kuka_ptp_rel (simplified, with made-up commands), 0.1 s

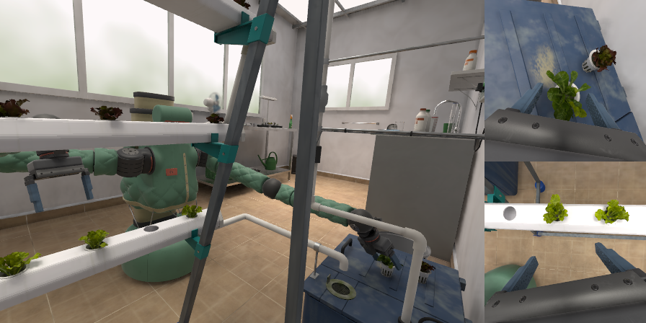R joints 71 103 -51 126 102 -84 11, 510 -577 318, 33 9 -94, 26 -97 0, 110. L joints 75 13 -57 36 24 -76 85, 1171 291 55, 44 42 -79, 85 -48 21, 83. Torso joints 132. Camera 1261 -688 549, -66 74 -16, 74 67 5

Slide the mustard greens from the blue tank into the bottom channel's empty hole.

L: PTP_REL {A1 0.08, A2 -0.15, A3 0.00, A4 -0.41, A5 0.00, A6 0.13, A7 -0.11}
L: GRIP(80.0)
